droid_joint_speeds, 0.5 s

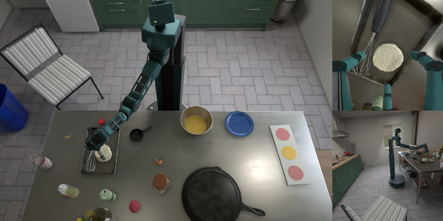R joints 14 65 43 -36 -85 -123, 667 -217 994, 1 -3 -100, -26 97 -3, 115, tips 0 -66 152, 57 33 153, -57 33 153. Torso joints 654. Base. Camera 956 339 2306, -45 -16 -88, -29 96 -2

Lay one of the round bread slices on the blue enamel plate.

[0.01, -0.01, -0.35, -0.01, 0.24, 0.26, 0.22, 0.000, 0.000, 0.000, 0.000, 0.000, 0.000, 0.000, 0.000, 0.000, 0.000, 0.000, 0.000, 0.000]
